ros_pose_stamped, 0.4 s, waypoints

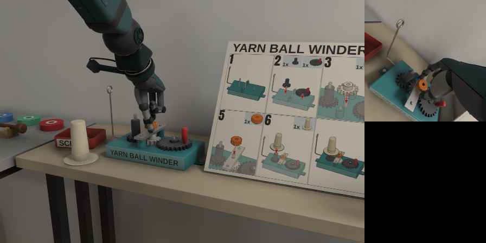R 652 -126 821, 0 0 -100, 97 -23 0, 15, tips 3 26 125, 27 68 125, 7 45 70. Base. Camera -150 -388 1062, 94 22 -27, 22 -97 -2
pose: {position: {x: 0.6523, y: -0.1260, z: 0.8212}, orientation: {x: 0.784, y: 0.620, z: 0.000, w: 0.001}}
gripper: {position: 0.0155}
thumb: {thumb_x: 0.0027, thumb_y: 0.0259, thumb_z: 0.1252}
index: {index_x: 0.0272, index_y: 0.0682, index_z: 0.1255}
middle: {middle_x: 0.0066, middle_y: 0.0447, middle_z: 0.0702}
base: {forward: 0.0000, left: 0.0000, turn_left: 0.000}

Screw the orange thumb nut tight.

pose: {position: {x: 0.6523, y: -0.1261, z: 0.8213}, orientation: {x: 0.784, y: 0.621, z: 0.000, w: 0.001}}
gripper: {position: 0.0000}
thumb: {thumb_x: 0.0066, thumb_y: 0.0441, thumb_z: 0.1234}
index: {index_x: 0.0248, index_y: 0.0507, index_z: 0.1218}
middle: {middle_x: 0.0066, middle_y: 0.0447, middle_z: 0.0694}
